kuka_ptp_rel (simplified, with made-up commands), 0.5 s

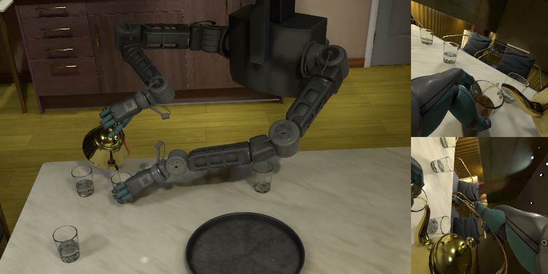R joints 103 50 -110 117 28 -100 58, 571 -315 236, 15 -74 -65, 97 -3 25, 0, tips 62 98 78, 23 58 82, 5 56 81, -12 47 79. L joints 61 1 -79 57 -132 23 -103, 636 -215 56, -5 -78 -63, -100 8 -1, 58, tips 15 -11 124, 21 -84 126, 5 -83 125, -13 -77 121. Torso joints 229. Camera 1611 869 1122, -68 -51 -52, -58 82 -4

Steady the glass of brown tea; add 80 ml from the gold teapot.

R: PTP_REL {A1 -0.01, A2 -0.55, A3 -0.08, A4 -0.33, A5 0.05, A6 -0.43, A7 -0.53}
L: GRIP(42.7)
L: SET_thumb({thumb_x 1.0, thumb_y -1.0, thumb_z 0.0})
L: SET_middle({middle_x -0.5, middle_y 0.0, middle_z -1.0})
